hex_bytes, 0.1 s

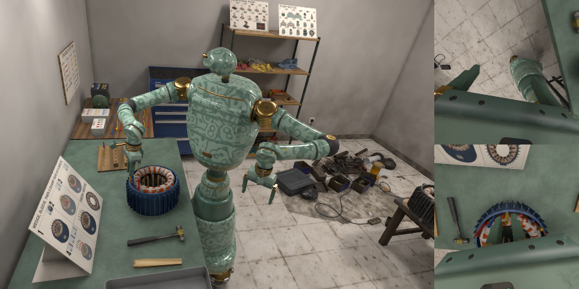R -315 775 1042, -12 99 -7, -52 0 86, 20. L 251 733 900, 0 100 1, -87 -1 49, 110. Base. Camera 1772, 6 49 87, 99 -11 0

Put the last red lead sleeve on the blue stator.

7D585C782800800800D1D800800800800800800000800800800
